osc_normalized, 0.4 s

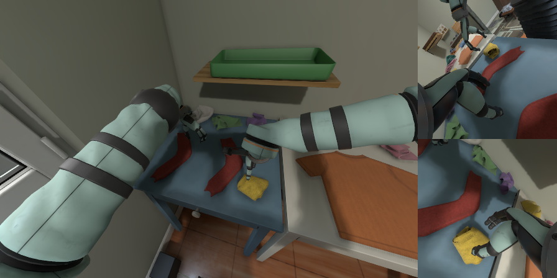R 515 2 841, -24 3 -97, 96 -11 -24, 53, tips 12 6 105, 18 72 105, 3 72 106. L 623 245 842, 0 -1 -100, 13 99 -1, 53, tips 13 -7 105, 18 -72 105, 3 -72 105. Base. Head 17 29. Camera 219 27 1258, 68 26 -68, 29 -96 -8

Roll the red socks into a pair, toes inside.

[-0.044, 0.103, -0.002, -0.013, -0.039, 0.159, -0.31, 0.000, 0.000, 0.000, 0.000, 0.000, 0.000, 0.000, 0.000, 0.000, 0.038, 0.043, 0.011, 0.013, 0.007, 0.167, -0.27, 0.000, -0.008, 0.000, 0.000, 0.000, 0.000, 0.000, 0.000, 0.000, 0.000, 0.000, 0.000, 0.000, 0.000]
